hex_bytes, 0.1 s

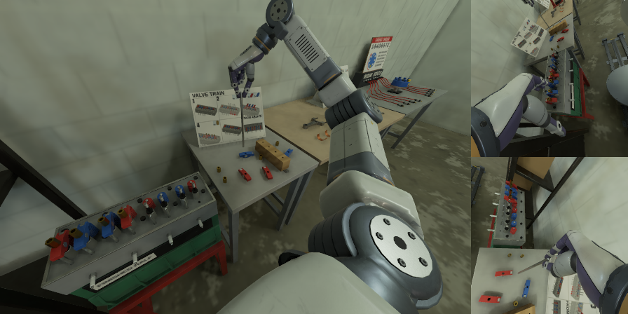R 18 180 547, 0 100 0, -100 0 -1, 0, tips 15 36 124, 16 54 126, 6 45 64, -10 42 58, -21 41 52. L -449 231 9, 0 100 1, -50 0 -87, 96, tips 15 12 123, 21 -106 124, 4 -106 125, -13 -107 122, -28 -104 102. Base. Head -40 40. Camera 551, 0 65 76, 100 0 0

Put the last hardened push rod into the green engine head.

8DC8D28188027E8753FFF800800800800800800800800800800800800800800800800800800800800800000800800800800800800800800800800800800800800800800800800800800
